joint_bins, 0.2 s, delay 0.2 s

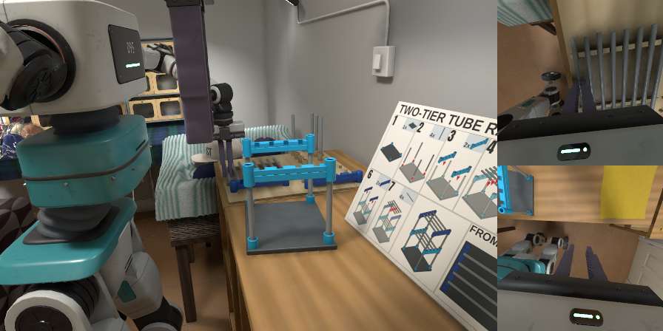R joints 143 80 -107 121 -63 115 -135, 300 -365 337, 0 0 -100, 1 -100 0, 30. L joints 86 86 -113 127 -107 68 -40, 303 368 26, 0 -1 -100, 99 10 0, 8. Torso joints 384. Base. Camera 333 -706 406, 4 95 -32, 100 -6 -6

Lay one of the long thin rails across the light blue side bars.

128 128 128 128 128 128 128 59 139 133 144 136 145 150 126 0 128 128 128 128
